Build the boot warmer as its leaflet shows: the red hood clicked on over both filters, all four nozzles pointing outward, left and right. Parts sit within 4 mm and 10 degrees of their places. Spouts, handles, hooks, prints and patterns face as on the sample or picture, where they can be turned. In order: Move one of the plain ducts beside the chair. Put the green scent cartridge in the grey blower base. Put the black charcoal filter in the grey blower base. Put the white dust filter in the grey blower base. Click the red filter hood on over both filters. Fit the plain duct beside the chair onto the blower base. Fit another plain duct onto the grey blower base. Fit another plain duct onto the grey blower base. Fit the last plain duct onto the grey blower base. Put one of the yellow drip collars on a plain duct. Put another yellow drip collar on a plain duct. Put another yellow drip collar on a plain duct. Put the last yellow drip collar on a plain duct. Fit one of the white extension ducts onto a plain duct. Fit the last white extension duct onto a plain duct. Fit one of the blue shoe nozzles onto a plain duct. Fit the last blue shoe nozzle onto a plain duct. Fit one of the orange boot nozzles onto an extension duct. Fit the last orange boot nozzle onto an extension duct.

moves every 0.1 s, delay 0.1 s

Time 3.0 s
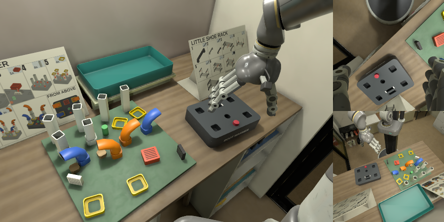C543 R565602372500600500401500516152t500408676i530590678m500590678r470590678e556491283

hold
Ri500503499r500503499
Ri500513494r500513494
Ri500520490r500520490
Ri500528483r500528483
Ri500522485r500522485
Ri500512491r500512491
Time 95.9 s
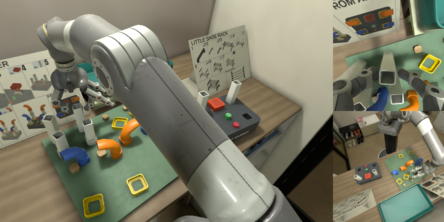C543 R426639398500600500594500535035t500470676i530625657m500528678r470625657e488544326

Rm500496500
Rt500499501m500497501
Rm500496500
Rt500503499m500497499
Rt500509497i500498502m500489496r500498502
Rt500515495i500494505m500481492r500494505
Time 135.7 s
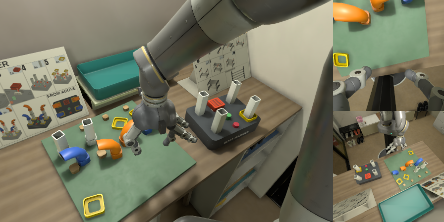C543 R494627345501600500592499538069t500452676i530625657m500545678r470622659e535492284

R457511473500501501500
R457513473499502500500
R457515473
R458518474500501501500
R460520474e472509503
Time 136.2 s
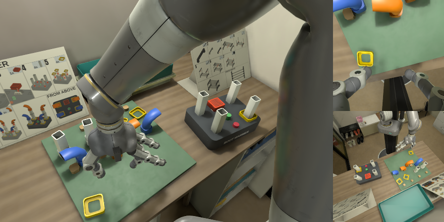C543 R470634330501600500593499536069t500452676i530625657m500545678r470622659e523495287

R466526478
R473532483
R485534491500501501500
R495531497
R501524500
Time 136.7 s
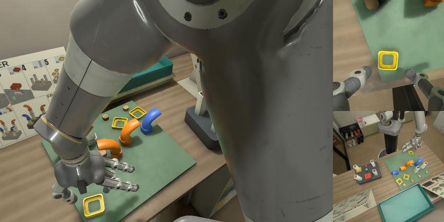C543 R456652320501600500594499534069t500452676i530625657m500545678r470622659e507503291

R501518501
R501510501
hold
hold
hold
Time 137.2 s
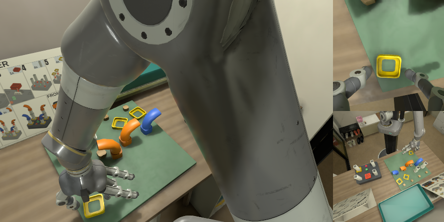C543 R456657320500600500594500534069t500452676i530625657m500545678r470622659e504505293

R500504500
R500509500
R500512500
R500512500
R501510500
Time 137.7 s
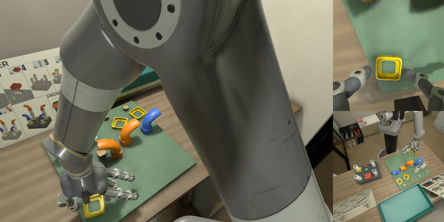C543 R456661320500600500594500535069t500452676i530625657m500545678r470622659e501508295

R500507500
R500504500
hold
hold
Rt500504500m500496501r500502498
Rt500506500m500495501
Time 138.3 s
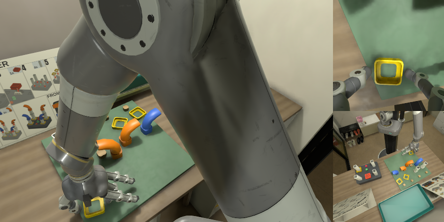C543 R456664320500600500594500535068t500453676i530625657m500544678r470622659e500509295

Rt500504500i500498502m500495500r500501499
Rt500503500i500500501r500503497
Rt500505500m500494500
Rt500505500m500495500
Rt500506500m500499500
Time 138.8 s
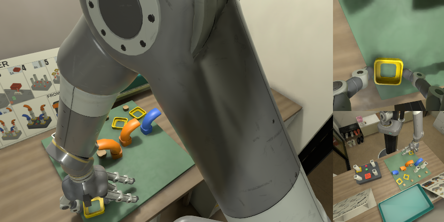C543 R456664320500600500594500535057t500458676i530624658m500538678r470621660e500509295

Rt500503499m500496499r500503497
Rt500505499i500497503m500490498r500499501
Ri500492507r500495504
Rt500506499i500490508m500489498r500492506
Ri500491507r500492506
Ri500492505r500492506
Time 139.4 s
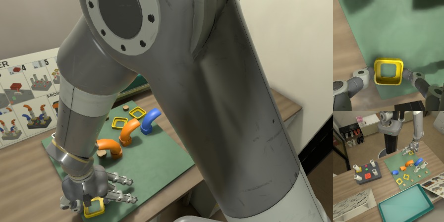C543 R456664320500600500594500535055t500459676i530615665m500538678r470614665e500509296

Ri500493505r500492505
Ri500493504r500495503
R501499500i500493504
R500494500i500496502r500496502
R500487500i500495503r500495503
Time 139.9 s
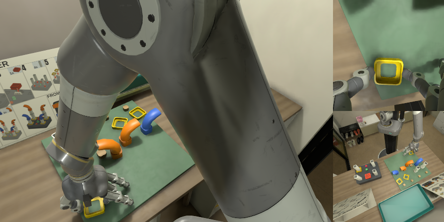C543 R457663320500600500594500534055t500459676i530604672m500538678r470606671e500508295

R504479502500501500500i500495502r500495503
R509473506500502500500
R520471513500505500500
R530472519500508499500i500496502r500499500
R536474524499510499500
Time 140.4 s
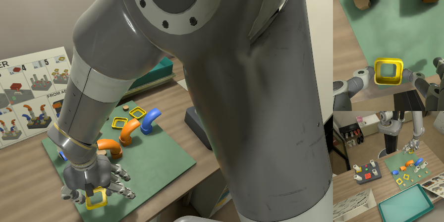C543 R464649326500600501596500527055t500459676i530598675m500538678r470600674e513500291

R540477526499512500500
R542479528500514500500r500497501
R542480528500515499500
R542482528500517499500r500496502
R542483528500517499500
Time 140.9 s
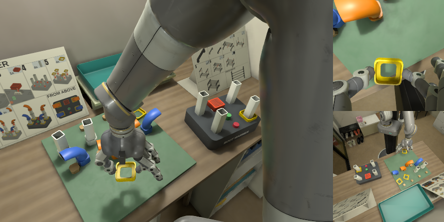C543 R484638340500600500600500503055t500459676i530595676m500538678r470597675e527495289

R542483528500517499500
R542484528500518499500
R542485528500519499500
R542485528500519500500
R541486528500518500500
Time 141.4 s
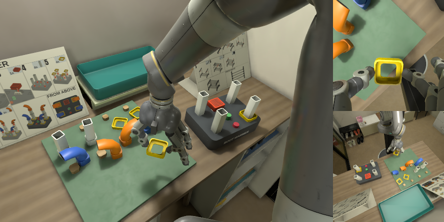C543 R510628358500600500594500465055t500459676i530595676m500538678r470595676e535493289

R542486528500518499500
R542486528501518499500
R543487528501518499500
R544488528500518499500
R543488529500517499500
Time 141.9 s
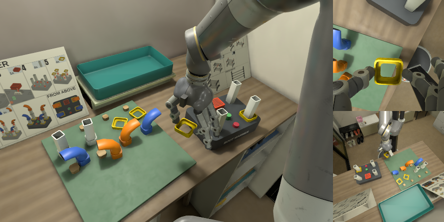C543 R530621372500600500578500438055t500459676i530595676m500538678r470595676e538494294

R543489530500516500500
R544490529500515500500
R543494528501514499500
R539498526501512499500
R532504521500509500500
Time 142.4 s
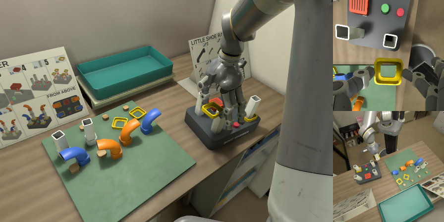C543 R554617389500600500557500418055t500459676i530595676m500538678r470595676e540499306

R524511515500506500500
R513514508
R503513503501501499500
R499508500
hold
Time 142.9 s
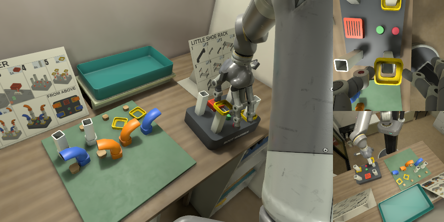C543 R562622395501600499550499413055t500459676i530595676m500538678r470595676e540503313

hold
hold
R500501499
R500503500
R500504500
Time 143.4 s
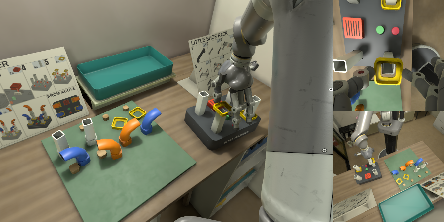C543 R562623395501600500550499413055t500459676i530595676m500538678r470595676e540503313

R500505500501499500500
R500505500
R500504499500500500500
R500504499
R500504500
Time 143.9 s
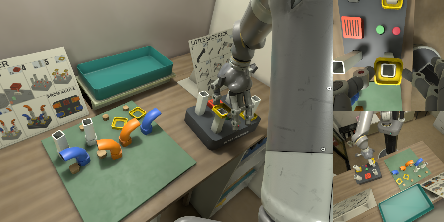C543 R562626395501600500551500414055t500459676i530595676m500538678r470595676e540503314

R500503500
hold
hold
R500500500
hold
R500503500
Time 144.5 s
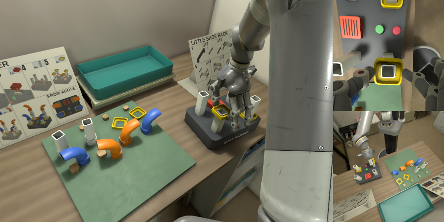C543 R562627395501600500551500414055t500459676i530595676m500538678r470595676e540504315

R500507500
R500513500
R500517500
R500521500
R500524500
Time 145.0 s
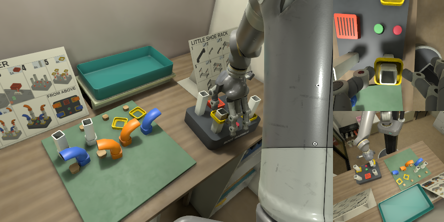C543 R562634395501600500551500414055t500459676i530595676m500538678r470595676e539506319

R501526500
R500525500
R500522499
R500518499
R500514500
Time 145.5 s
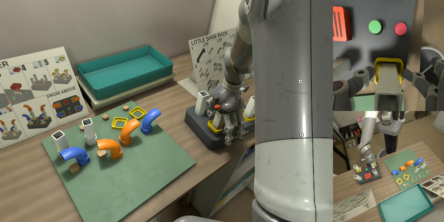C543 R562647395501600500551500414055t500459676i530595676m500538678r470595676e539512326

R500510500
R500506500
R500502500
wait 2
Rt500503499m500495499
Rt500499500m500499500
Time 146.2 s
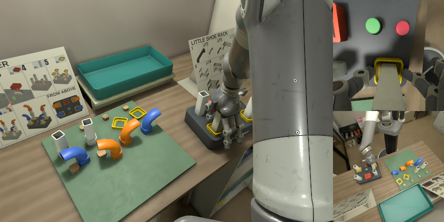C543 R562650395501600500551500414057t500458676i530595676m500539678r470595676e539513327

Rt500498500m500502500
R500499500t500497500m500503500
R500492500t500496500m500504500
R500484500t500493500i500509496m500507500r500508496
R500474500t500495500i500517491r500517491
R500467500i500522486m500504500r500518489
R500459500i500518487r500514490
